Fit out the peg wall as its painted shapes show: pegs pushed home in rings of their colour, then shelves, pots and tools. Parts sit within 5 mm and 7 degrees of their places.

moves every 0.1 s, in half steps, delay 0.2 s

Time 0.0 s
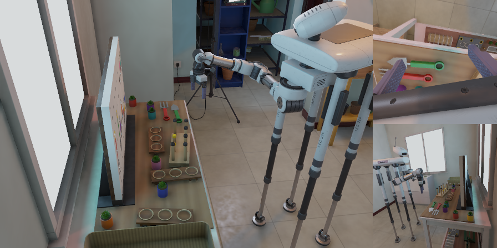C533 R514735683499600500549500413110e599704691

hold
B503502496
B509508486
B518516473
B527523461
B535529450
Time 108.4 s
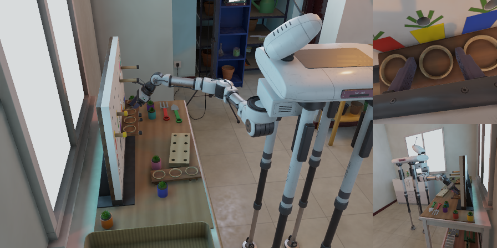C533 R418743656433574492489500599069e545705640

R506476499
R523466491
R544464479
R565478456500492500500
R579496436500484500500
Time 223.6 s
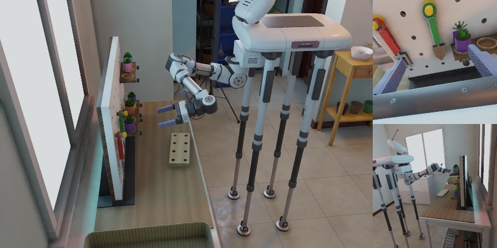C533 R464699560403523488488501599110e482673648

hold
hold
hold
hold
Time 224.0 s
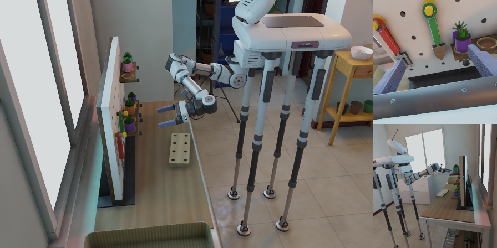C533 R464699560404523488488501599110e482673648

done
